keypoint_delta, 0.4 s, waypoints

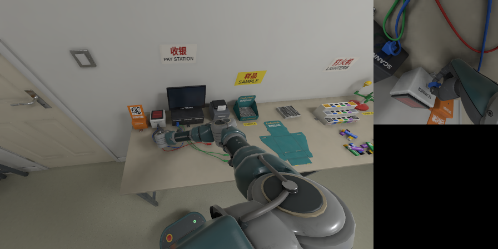R -191 678 527, -42 8 91, 1 100 -9, 1, tips 13 37 124, 16 60 126, 7 46 63, -10 43 56, -22 41 51. Base. Head -27 51. Camera 1541, 0 78 63, 100 0 0

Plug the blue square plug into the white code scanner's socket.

R493500499515503505514494506t502509498i502489497m500499501r500499501l500500500 B500501500 E501500
